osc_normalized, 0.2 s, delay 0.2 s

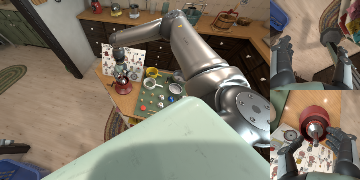R 607 -178 161, 1 3 -100, 4 100 3, 63, tips 0 -41 145, 23 39 146, 0 40 147, -23 39 147. L 348 439 364, 0 0 -100, 0 -100 0, 126, tips 0 76 145, 23 -74 147, 0 -74 147, -23 -74 147. Base. Head -29 57. Camera 116 -32 739, 47 -26 -84, -48 -88 0

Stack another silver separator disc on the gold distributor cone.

[-0.134, -0.120, 0.118, -0.004, 0.003, -0.020, 0.00, 0.000, 0.000, 0.000, 0.000, 0.000, 0.000, 0.000, 0.000, 0.000, 0.000, 0.000, 0.000, -0.001, 0.002, 0.000, 0.000, 0.000, 0.000, -1.00, 0.000, 0.000, 0.000, 0.000, 0.000, 0.000, 0.000, 0.000, 0.000, 0.000, 0.000, 0.000, 0.000, 0.000, 0.000, 0.000, 0.000]
